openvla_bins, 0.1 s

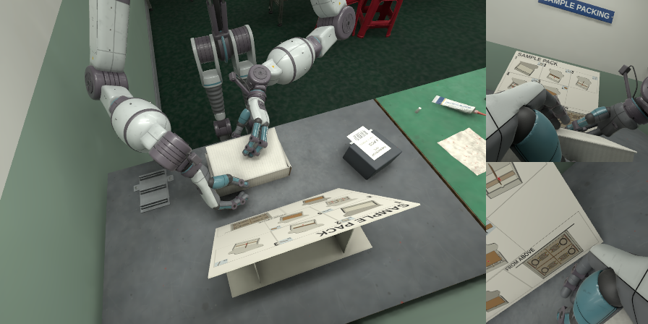R 0 91 683, 87 1 49, -11 98 17, 16, tips 21 40 154, 29 76 154, 6 76 154. L -5 -54 714, -46 87 17, -52 -43 74, 68, tips 21 -14 153, 30 -102 154, 6 -104 154. Base. Camera 1489, -8 -50 -86

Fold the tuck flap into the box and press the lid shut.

128 128 128 128 128 128 46 128 128 128 128 128 128 128 128 128 127 127 128 131 126 127 114 128 128 128 128 128 128 128 128 128 128 128 128
